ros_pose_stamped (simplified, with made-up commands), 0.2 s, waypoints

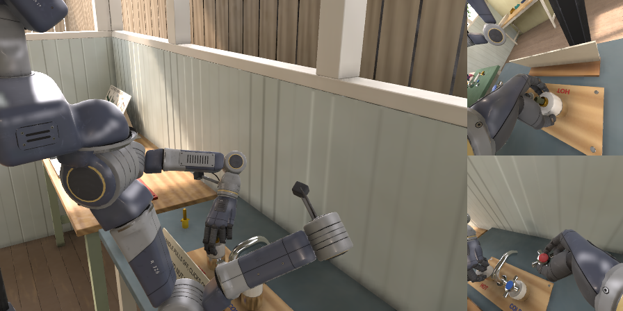R 481 -348 220, 8 71 -70, 99 -11 0, 12, tips 15 28 124, 15 65 125, 6 45 62, -10 43 55, -22 42 51. L 470 -50 83, 0 0 -100, 88 47 0, 50, tips 15 -14 124, 24 -79 125, 6 -79 125, -10 -40 66, -21 -39 59. Base. Camera -198 -841 740, 64 69 -35, 73 -68 0
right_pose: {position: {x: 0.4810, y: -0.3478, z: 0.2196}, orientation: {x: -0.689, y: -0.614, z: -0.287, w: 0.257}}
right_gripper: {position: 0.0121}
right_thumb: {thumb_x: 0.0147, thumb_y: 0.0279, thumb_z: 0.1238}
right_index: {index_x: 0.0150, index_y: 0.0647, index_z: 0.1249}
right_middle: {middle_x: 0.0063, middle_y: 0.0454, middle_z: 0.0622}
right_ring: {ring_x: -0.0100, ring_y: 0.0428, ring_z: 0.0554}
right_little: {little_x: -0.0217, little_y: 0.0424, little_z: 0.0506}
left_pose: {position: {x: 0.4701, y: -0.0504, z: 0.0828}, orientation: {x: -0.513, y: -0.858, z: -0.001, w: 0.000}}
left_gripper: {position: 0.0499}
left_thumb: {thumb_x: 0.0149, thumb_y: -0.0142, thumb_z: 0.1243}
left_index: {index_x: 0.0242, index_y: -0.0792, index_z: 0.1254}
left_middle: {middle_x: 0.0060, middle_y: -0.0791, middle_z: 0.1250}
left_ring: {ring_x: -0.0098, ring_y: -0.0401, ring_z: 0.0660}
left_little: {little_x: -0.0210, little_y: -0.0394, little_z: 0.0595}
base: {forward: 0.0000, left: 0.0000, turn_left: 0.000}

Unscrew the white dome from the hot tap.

right_pose: {position: {x: 0.4808, y: -0.3474, z: 0.2201}, orientation: {x: -0.689, y: -0.614, z: -0.287, w: 0.257}}
right_gripper: {position: 0.0002}
right_thumb: {thumb_x: 0.0194, thumb_y: 0.0659, thumb_z: 0.1068}
right_index: {index_x: 0.0230, index_y: 0.0267, index_z: 0.1049}
right_middle: {middle_x: 0.0063, middle_y: 0.0455, middle_z: 0.0624}
right_ring: {ring_x: -0.0103, ring_y: 0.0423, ring_z: 0.0549}
right_little: {little_x: -0.0212, little_y: 0.0424, little_z: 0.0509}
left_pose: {position: {x: 0.4697, y: -0.0497, z: 0.0830}, orientation: {x: -0.565, y: -0.825, z: -0.001, w: 0.001}}
left_gripper: {position: 0.0322}
left_thumb: {thumb_x: 0.0159, thumb_y: -0.0312, thumb_z: 0.1223}
left_index: {index_x: 0.0232, index_y: -0.0712, index_z: 0.1244}
left_middle: {middle_x: 0.0060, middle_y: -0.0721, middle_z: 0.1240}
left_ring: {ring_x: -0.0098, ring_y: -0.0400, ring_z: 0.0630}
left_little: {little_x: -0.0210, little_y: -0.0394, little_z: 0.0564}
base: {forward: -0.0002, left: 0.0002, turn_left: 0.000}
